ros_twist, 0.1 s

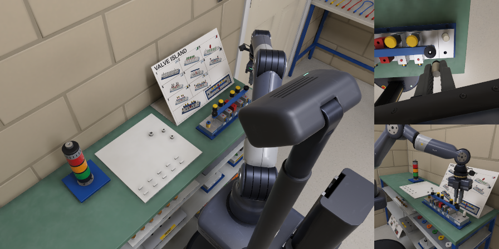R 425 -482 941, 0 0 -100, 25 -97 0, 14. Base. Camera -132 506 1904, 46 -46 -76, -71 -71 0

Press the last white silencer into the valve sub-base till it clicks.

twist: {linear: {x: -0.014, y: -0.035, z: -0.168}, angular: {x: 0.00, y: 0.00, z: 0.00}}
gripper: {position: 0.000}
cmd_vel: {linear: {x: 0.000, y: 0.000}, angular: {z: 0.00}}
